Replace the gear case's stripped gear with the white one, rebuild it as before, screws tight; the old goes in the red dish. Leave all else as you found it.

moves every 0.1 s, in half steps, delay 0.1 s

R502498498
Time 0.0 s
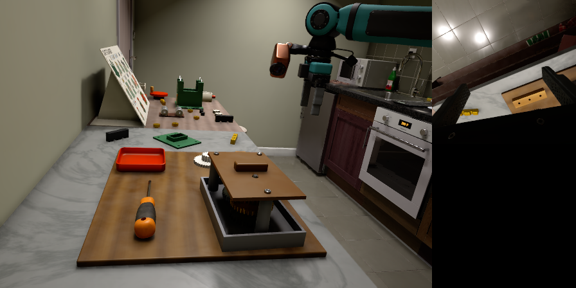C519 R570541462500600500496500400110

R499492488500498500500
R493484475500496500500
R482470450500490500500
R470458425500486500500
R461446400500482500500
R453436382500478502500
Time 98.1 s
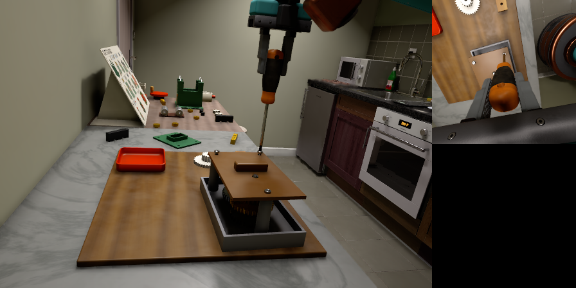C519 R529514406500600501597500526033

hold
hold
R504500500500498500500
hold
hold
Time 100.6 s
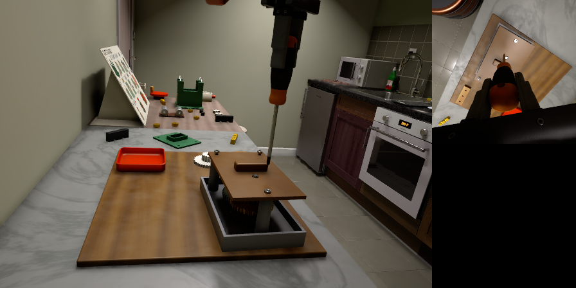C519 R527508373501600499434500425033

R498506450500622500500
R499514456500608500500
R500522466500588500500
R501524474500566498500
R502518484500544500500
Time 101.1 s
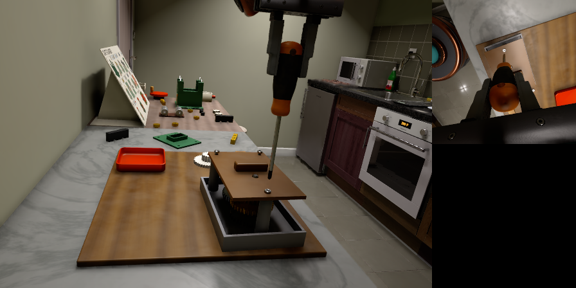C519 R527511363500600499400500496033

hold
hold
R502498500500502500500
hold
hold
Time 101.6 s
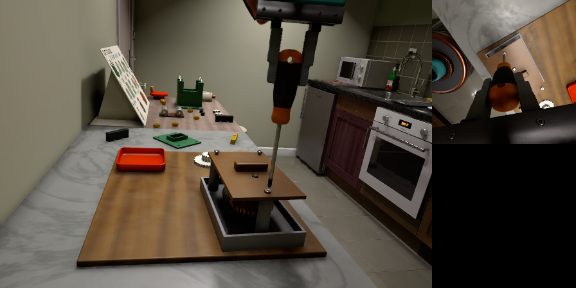C519 R527513362500600499401500511033

R502500502
R502502500
R502504500
R502504500
R502508500500494500500
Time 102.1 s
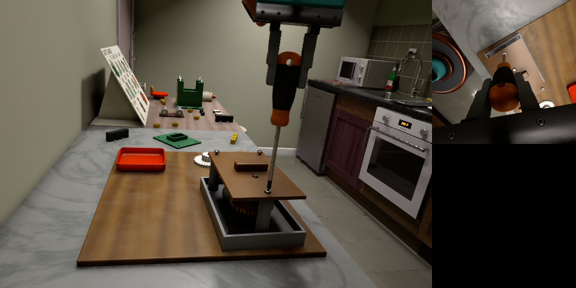C519 R526514362500600499401501511033

R502510502500482500500
R502508502500444500500
R502506500500404500500
R502506500500376498500
R502504500500364500500
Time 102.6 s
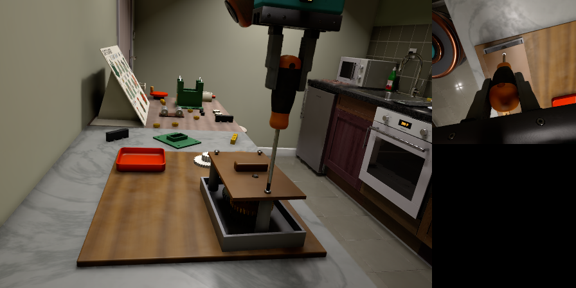C519 R526515362501600499403500475033

R504504500500360500500
R502504500498358500500
R502504500500358498500
R502504502498360498500
R502504502498360498500
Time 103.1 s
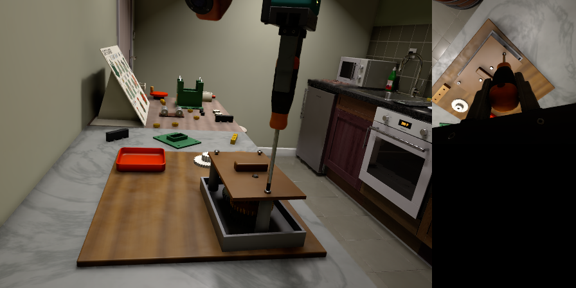C519 R526515362501600500471501404033

R502504502498360498500
R502504500500358498500
R502504500500358498500
R502504500500358498500
R502504502498360498500
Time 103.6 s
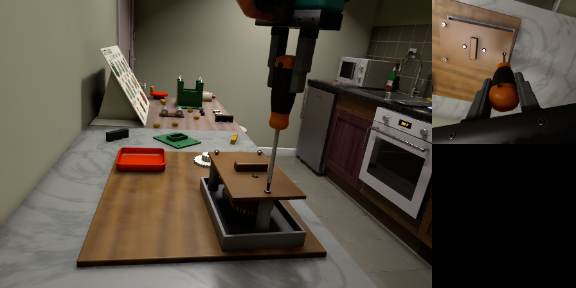C519 R526515362500600501567501426033

R502504502498360498500
R502504502500360498500
R502504500500358498500
R502504500500358498500
R502504500500360498500
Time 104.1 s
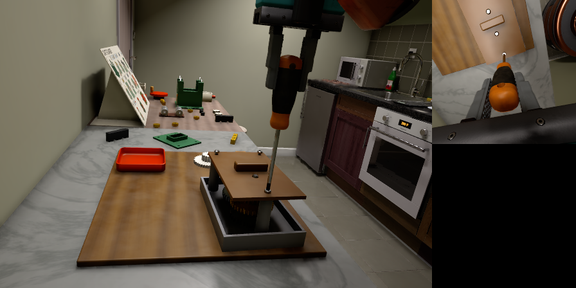C519 R527515362499600501598500519033

R502502500500368498500
R502492500500406498500
R502482500500456498500
R502480500500526498500
R504484500500584500500
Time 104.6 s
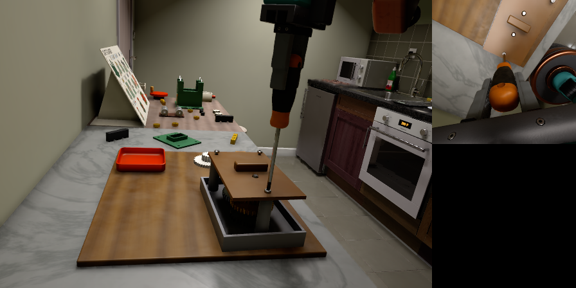C519 R526514362500600501563500578033

R502494502500620500500
R502498502500632502500
R502498502500634502500
R504498500500636502500
R504498500500636500500
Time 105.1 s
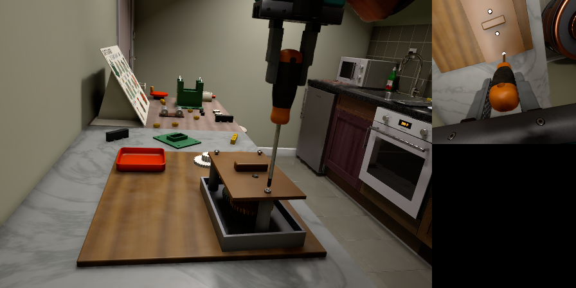C519 R526513362500600501600500503033

R502498500500636500500
R502498502500636500500
R502498502500636502500
R502498500500636502500
R502496500502636502500
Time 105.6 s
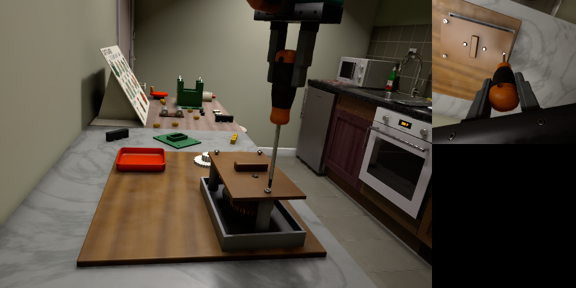C519 R526514362502600500556499417033

R502496500502636500500
R502498500502636500500
R502498500500638500500
R502498500500636502500
R504498500502636502500
